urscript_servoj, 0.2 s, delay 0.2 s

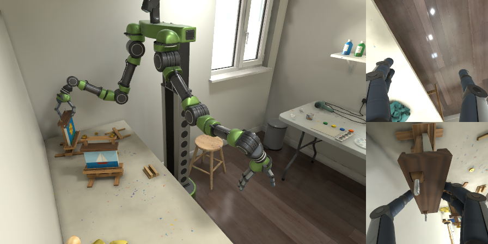R joints 12 17 106 16 -80 -159, 619 -240 262, 13 44 -89, -94 33 3, 51, tips 0 -33 145, 12 36 146, -12 35 147. L joints 88 50 50 -36 -80 -116, 41 919 246, 0 4 -100, -88 48 2, 126, tips 0 75 145, 12 -74 147, -12 -74 147. Torso joints 676. Base. Camera 736 1346 955, -50 -73 -47, -83 56 1
servoj([0.2135, 0.2910, 1.8528, 0.2780, -1.3915, -2.7802]) # right
rq_move(151) # right
set_thumb([0.000, -0.033, 0.145]) # right
set_index([0.012, 0.036, 0.146]) # right
set_middle([-0.012, 0.035, 0.147]) # right
servoj([1.5383, 0.8706, 0.8792, -0.6250, -1.3913, -2.0232]) # left
rq_move(0) # left
set_thumb([0.000, 0.075, 0.145]) # left
set_index([0.012, -0.074, 0.147]) # left
set_middle([-0.012, -0.074, 0.147]) # left
set_torso([0.676])
set_base([0.000, 0.000, 0.0000])

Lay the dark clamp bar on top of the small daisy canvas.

servoj([0.2135, 0.2621, 1.8137, 0.2820, -1.3239, -2.7987]) # right
rq_move(181) # right
set_thumb([0.000, -0.017, 0.141]) # right
set_index([0.012, 0.024, 0.144]) # right
set_middle([-0.012, 0.017, 0.143]) # right
